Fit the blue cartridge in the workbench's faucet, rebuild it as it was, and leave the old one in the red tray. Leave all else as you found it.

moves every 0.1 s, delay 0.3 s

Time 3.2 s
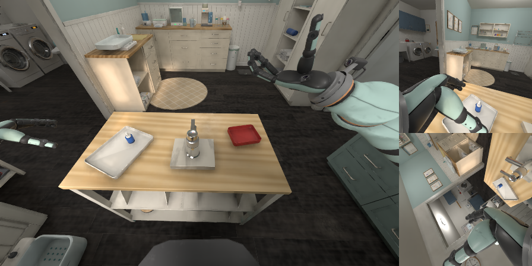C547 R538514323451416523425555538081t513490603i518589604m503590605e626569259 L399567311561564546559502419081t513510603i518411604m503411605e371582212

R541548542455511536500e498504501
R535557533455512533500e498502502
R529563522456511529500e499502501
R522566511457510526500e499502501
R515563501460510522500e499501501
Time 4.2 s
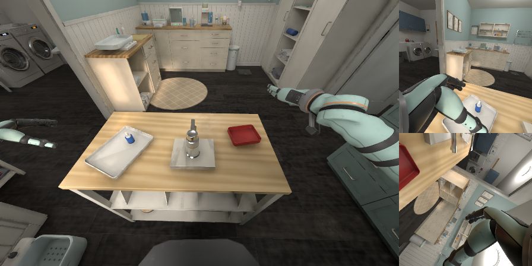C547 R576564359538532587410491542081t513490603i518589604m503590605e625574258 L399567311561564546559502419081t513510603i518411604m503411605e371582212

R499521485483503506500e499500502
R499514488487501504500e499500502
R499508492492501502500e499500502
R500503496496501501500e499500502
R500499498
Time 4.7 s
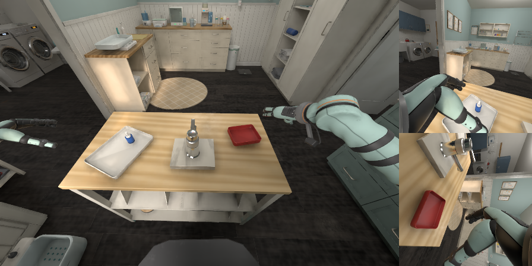C547 R577587349534575556416497554081t513490603i518589604m503590605e625574258 L399567311561564546559502419081t513510603i518411604m503411605e371582212

hold
hold
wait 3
R500497498
hold
hold
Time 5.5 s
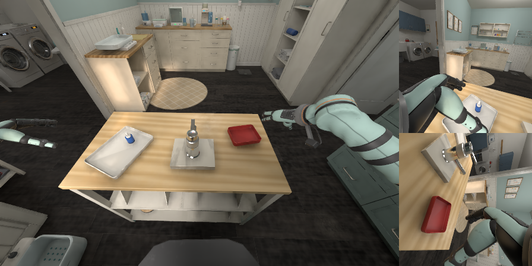C547 R576590347532582548417500555081t513490603i518589604m503590605e625574259 L399567311561564546559502419081t513510603i518411604m503411605e371582212

R501499499
hold
L501499500
L504501502501503502500
L511505507501508505500e501508512
L520510513502514508500e503513523
L529513519504520511500e505516531
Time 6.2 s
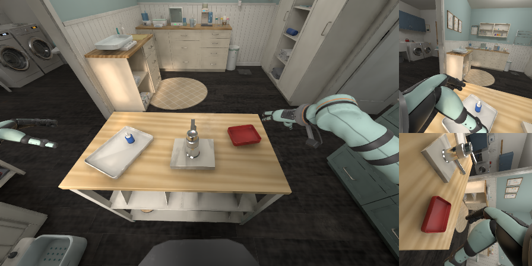C547 R576590346532582548417500555081t513490603i518589604m503590605e625574259 L399567311561564546559502419081t513510603i518411604m503411605e371582212

L539515523506525514500e508516540
L551514526508530518500e510515548
L561513527512534522500e514512556
L570510525516538525500e518507561
L577507522519542527500
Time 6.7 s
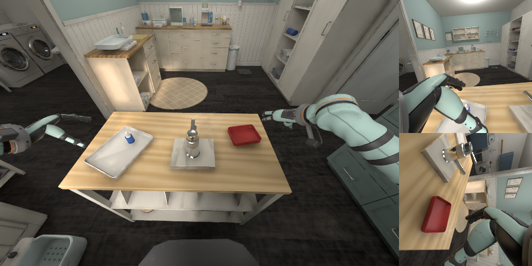C547 R576590346532582548417500555081t513490603i518589604m503590605e625574259 L415575321560574529524518405081t513510603i518411604m503411605e373589226

L581504517522543529500
L579502511525543530500e528486563
L574500506526542529500e528478557
L566500501526539528500e528475550
L556500498524535526500e527474542
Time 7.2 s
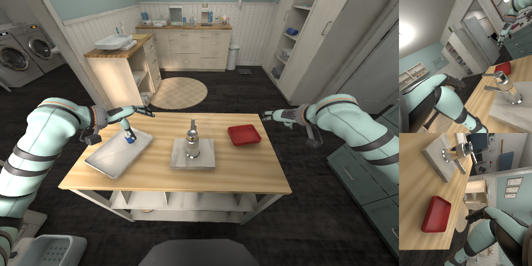C547 R576590346532582548417500555081t513490603i518589604m503590605e625573258 L455581333533592521440538430081t513510603i518411604m503411605e383590259

L545501497521531523500e524475533
L534500497518525518500e520478525
L522500497513518513500e514483517
L512500497508511508500e509490509
hold
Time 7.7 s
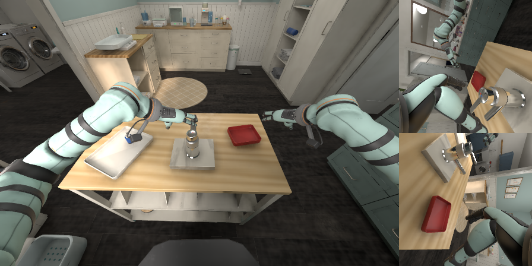C547 R576590346532582548417500555081t513490603i518589604m503590605e625573258 L485582335509587548401511499081t513510603i518411604m503411605e397577285

hold
L499499499500500500500
hold
hold
hold
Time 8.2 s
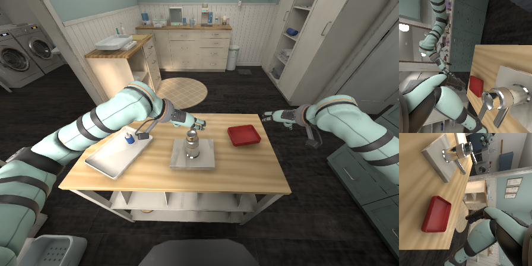C547 R576590346532582548417500555081t513490603i518589604m503590605e625574258 L490583334508583556401500513081t513510603i518411604m503411605e402572289

L499498498
L498497497
hold
hold
L500500499
L501509497499501500500t500494501i500506501m500506500
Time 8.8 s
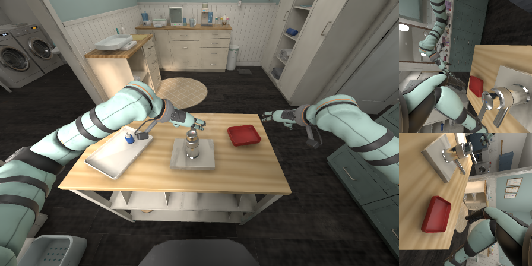C547 R576590346532582548417500555081t513490603i518589604m503590605e625574258 L490583334507583556401500513081t513510603i518411604m503411605e401572289

L502519495498502500500t500489501i500511501m500512500
L502523499499502500500t500492501i500512501m500512500
L502522505t500493500i500506500m500511500
L501520507t500491500i500507500m500512500
L501517507t500489500i500511500m500512500
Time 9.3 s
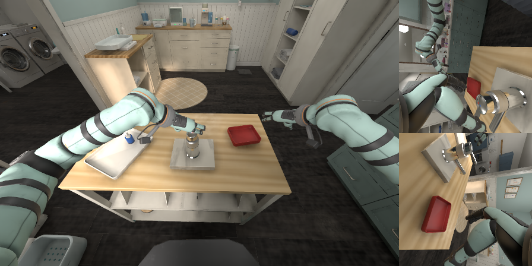C547 R576590346532582548417500555081t513490603i518589604m503590605e625574258 L491589333508584554401500515071t513503605i518420606m503419605e401575288

L501510504t500488500i500511500m500512500
Lt500489500i500511500m500512500
L498499499500500500500t500490500i500511500m500499500
Lt500501500i500501500m500501500
Lt501489498i500508498m500506498
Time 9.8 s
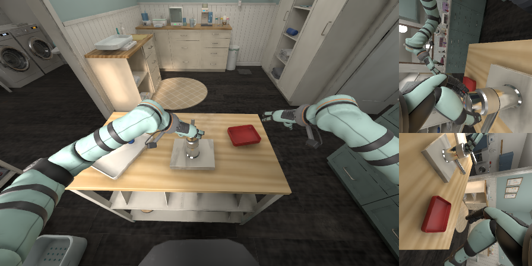C547 R576590346532582548417500555081t513490603i518589604m503590605e625574258 L492598337509584554401500516045t513491605i518433606m503434605e404581287

Lt502476493i499517495m500512496
Lt503467489i499523493m501515495
hold
Lt502467489i499524493m501517496
Lm501517495
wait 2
L498497500
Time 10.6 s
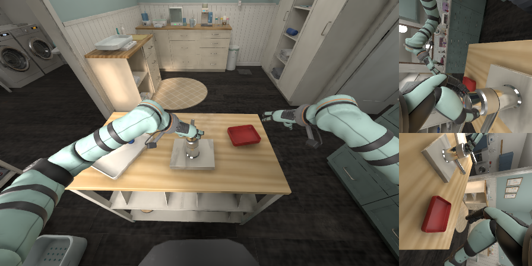C547 R576590346532582548417500555081t513490603i518589604m503590605e624574258 L491598337509584554401500516036t514485604i518437605m503436606e403581287

L498495500
L498493500
L498491499
L498489499
L498490499
L499490499
L499488499
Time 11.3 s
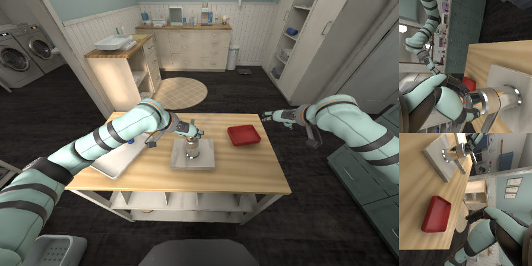C547 R576590346532582548417500555081t513490603i518589604m503590605e624574258 L491597337508584554401500516036t515485605i518438605m504436606e403580287

L499484499t500469490i499521494m500515495
L499481499t499476494i499516496m500512497
L500486498t500474492i499517495m501513496
Lt501471491i498519495m501514496
Lt502467489i499521493m501515495
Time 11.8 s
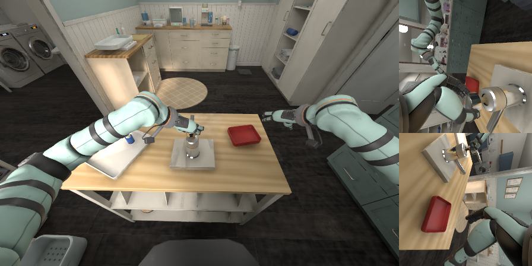C547 R576590346532582548417500555081t513490603i518589604m503590605e625574258 L491592337509584554401500516036t514485605i518438605m503436606e403576289

Lt503465488i499522493m501516495
R496498498500499500500 L496498499t502468489i499520494m501515495
R481498495500494500500t500505501i500497501m500498500 L481498499500498500500t502471492i498518495m500513496
R464499491500489500500t500502501i500498501 L463498500500495500500t502474493i498516496e476502483
R450498488500485500500t500504501i500496501m500497500 L449498501500493500500t502476494i498515497m500512497
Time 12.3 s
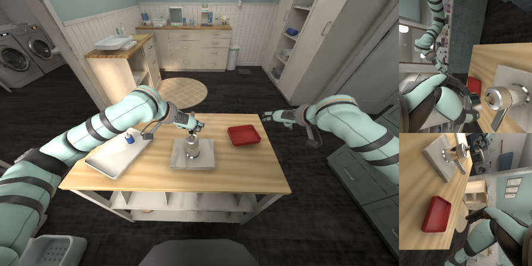C547 R576590346532582548417500555081t513490603i518589604m503590605e625574258 L492588337509584554401500516036t512486604i519439605m503436606e403574290

R442498486500482500500 L441501501500492500500t502477495i499514497m501511497
R440499486500481501500t500504501i500499500m500499500e479513526 L440508502500491500500t502478495i499513497
R440499486500481501500t500509501i500499500m500498500e475514528 L444518502500490500500t501478495
R441499487499481501500t500502500i500501499m500496500e472510529 L456533501500489500500t501479495m501510497
R442499487499481500500t500503500i500503499m500498500e469508529 L470546500500489501500i499512497
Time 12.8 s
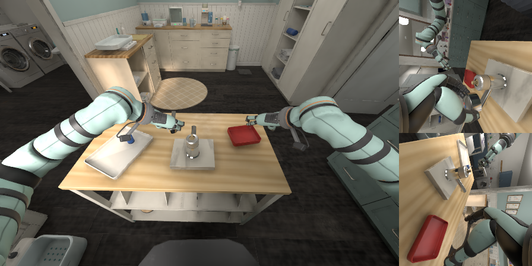C547 R555591342521582553407501536079t513494604i518583606m503587605e620576266 L471588337504584555400500506036t512486605i518439606m503436606e389573279

R441499486500481501500t500498499i500506498m500498500e466508529 L482555500500490501500
R441499487500481501500i500503498m500497500e464507527 L491557499500492500500
R443499487500481501500i500503498e461506525 L496553499501493500500t501480496i499511497
R446499487500483501500i500502499e461504522 L498546499501494501500
R457499490500486501500i500503498m500499500e468503516 L500535498
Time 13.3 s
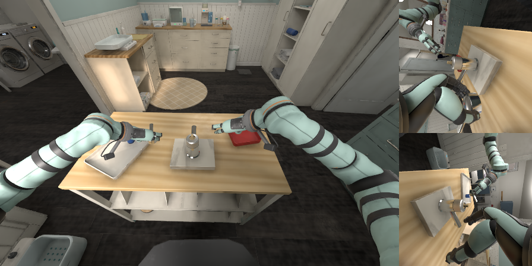C547 R522591335500582557400500500070t513499605i517580607m503584605e604581281 L449609339493584554401500487037t513487604i518439605m504437606e380582262

R472498493500490501500e477501510 L501523498
R487498496t500502500i501507498e488501505 L502512498
Rt500508501i500503499m500497500e496501501 L502505498500500500500t501484497i500508498m500507498
R501499499t499500500i501503498m500499500 Lt500495500i500503500m500502500
R501499499500500500500t500498500i500502499 Lt500501500i500499500m500499500
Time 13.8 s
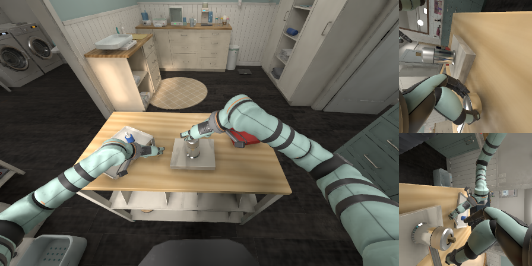C547 R495591329484582554404500472070t513497604i517579607m504581605e587583292 L448632338489584554402500479037t513487605i518439605m504437606e385595255

Ri500503498m500501500 Lt500501500
Ri500503498 Lt500501500i500498500m500498500
Ri500503498 Lt500502500i500498500m500497500
Ri500503498 Lt500505500i500493500m500494500
Rt500506501i500505499m500498500 Li500493500m500494500
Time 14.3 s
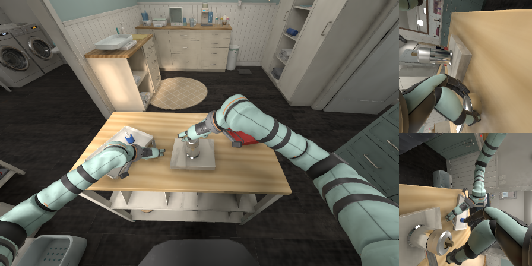C547 R494591329484582554404500471069t513498605i517579607m504580605e586583292 L448634338489584554402500479041t512490605i518437605m504435606e385596254

Rt500512501i500501500m500496500 Lt500502500
Rt500518500i500495501m500494500
Rt500513500i500494501m500496500 Lt500499500m500500499
Rt500489499i501502498m500504500
Ri501505498
Rt500486499i500504498
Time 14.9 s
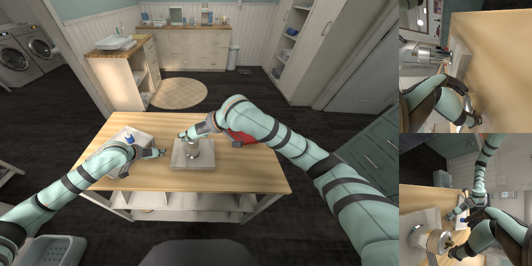C547 R494591329484582554404500471057t513509605i517580607m504577605e586583292 L448634338489584554402500479052t512494605i518430605m504429606e385596254

Ri500504498 Li500499500
Ri500504498
Ri500504498
Ri500504498
Ri500504498
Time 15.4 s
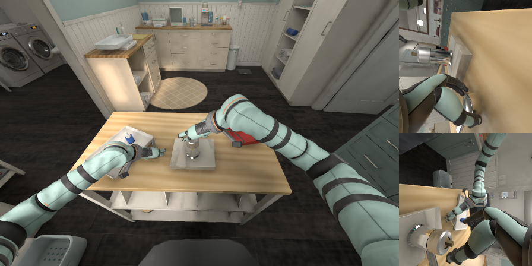C547 R494591329484582554404500471066t513499605i517576608m504580605e586583292 L448634338489584554402500479051t512493605i518430605m504429605e385596254

Ri500504498
Ri500504498
Ri500504498 L501499500
Ri501504498 L502499500
Ri501504498
Ri501504498
Ri500504498
Ri500504498
R500504502i500504498 L501494497t501503500i500497500m500497500
R500515507i500504498 L501488495
R499522510499501500500i500504498 L502483493
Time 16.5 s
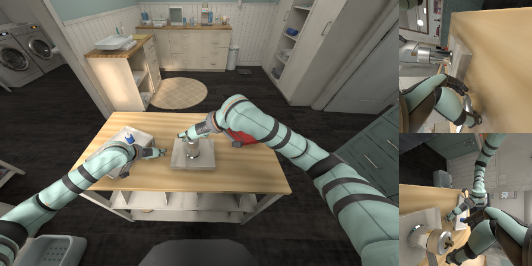C547 R494591329484582554404500471068t513498604i518577607m504580605e586583292 L448634339489584554402500479051t512493605i518429605m504429605e385596255

R498523512i500504498 L502479491t500501500
R498522511t500506500i500504498m500494500 L500475492500498500500m500499500
R498520510501500500500t500511500i500499498m500489500 L495471496500495500500
R499515507t500512500i500498498m500488500 L487466498500491500500i500499500e492487501
Rt500511500i500497498m500488500 L479461498501488500500
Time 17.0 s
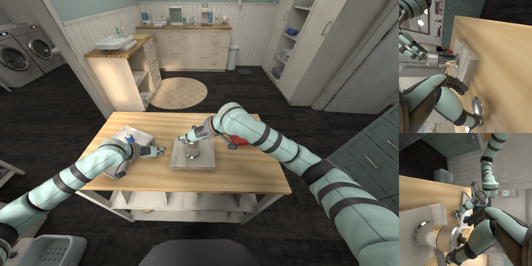C547 R493601334484583553404500472068t513498604i517578607m504580605e584588290 L448626335488584554402500479057t513496605i518426605m504426605e383594254

Rt500511500i500494499m500497500 L471460497501487501500t500501500m500499500
Rt500498500i500490500m500501500 L464463497501486501500
Ri500489500 L460467497501486500500
R500499499t500505500i500498500m500497500 L459470496500486500500
Rt501521497i500491499m500492499 L459471497500487501500e487473484
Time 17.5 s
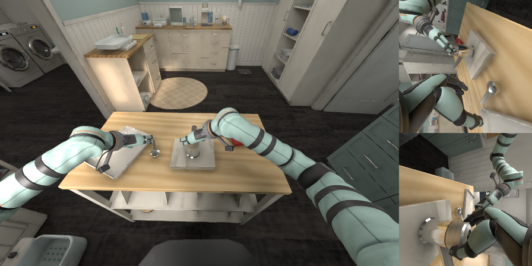C547 R493607337484583554404500472050t513509605i517573605m503571606e582591289 L436607334477583551409500459058t513496605i518425605m504425605e376583253

Rt503534492i500483497m500488497 L461472497501488501500e490476484
Rt503537490i500479496m500488497 L467477497501489501500
Rt503537489i499477496m501486497 L476483498500492501500
Rm501485497 L487489499500495501500
L495495499
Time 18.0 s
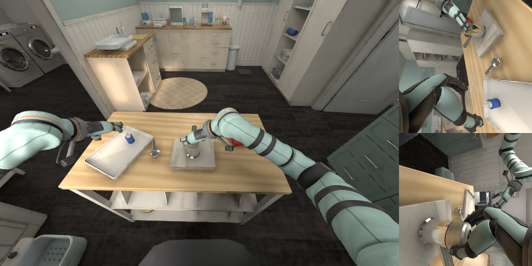C547 R493607337484583554404500472047t513510605i518570605m503570605e582591289 L414591333465582545421501438059t513497605i518425605m504425605e368567243

hold
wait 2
R500497499
R500495499
R501493499
R501491499
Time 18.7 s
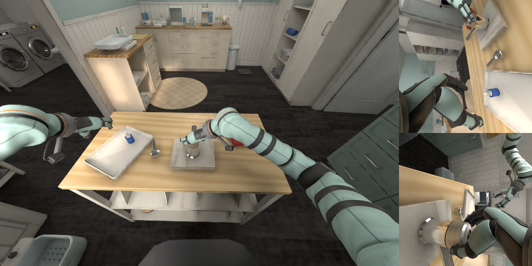C547 R493607337484583554404500472047t513510605i518569605m503570606e582591289 L408588333462582543425500433059t513497605i518425605m504425605e366562240

R501493499
R501493499
R501492499 L501498499
R501489499
R501484499e497494504
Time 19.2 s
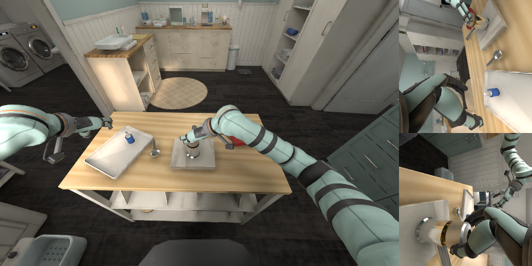C547 R493604337484583554404500472046t513511605i518570606m503570606e582589290 L408588333462582543425500433059t513497605i518425605m504425605e366562240

R500481499
R500487499
R501495499
hold
hold
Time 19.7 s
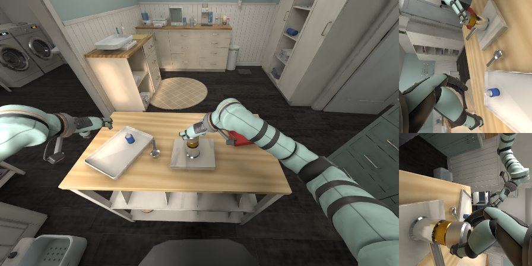C547 R493598337484583554404500472046t513511605i518570606m503570606e582586292 L408588333462582543425500433059t513497605i518425605m504425605e366562240

hold
hold
R501487499t503532491i499480496m501487497
R502478501t502529493i499482497m501488497
R510480511500502500500t502527494i499483497m501489497
R518485524500504500500t501525495i499485498
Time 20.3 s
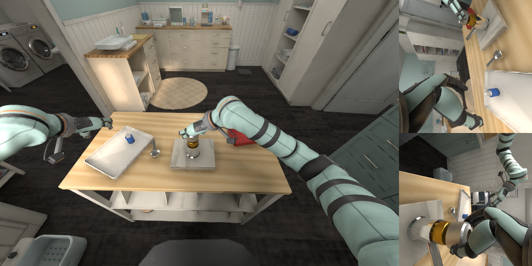C547 R493596337484583554404500472046t513511605i518570605m503570606e582585292 L408588333462582543425500433059t513497605i518425605m504425605e366562240

R526491535500505500500t501524495m501490498
R531496542500506500500t501523495i499486498
R533500545500506501500
R533504546501507500500t501522496i499487498m500491498
R532511544501508500500
